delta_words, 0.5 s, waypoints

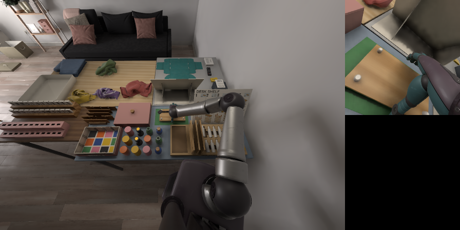R -3 833 535, 0 100 2, -1 -2 100, 96, tips 15 -32 111, 21 123 113, 4 125 113, -13 124 110, -29 119 91. Camera 868, 0 85 53, 100 0 0

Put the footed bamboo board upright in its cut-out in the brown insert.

R down 11 tipaway 0t500506504i501495504m500496503r500497502l500500500
